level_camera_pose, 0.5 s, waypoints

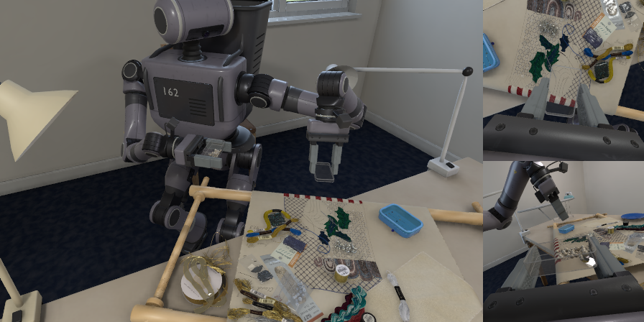R -53 450 709, 96 0 -27, -27 0 -96, 75. L 210 448 639, -3 94 -34, -100 -1 8, 45. Camera 628, 0 55 83, 100 0 0
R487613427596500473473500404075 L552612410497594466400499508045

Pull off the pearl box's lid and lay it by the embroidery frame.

R487613427596500473473500404065 L574630404500594466400500501035
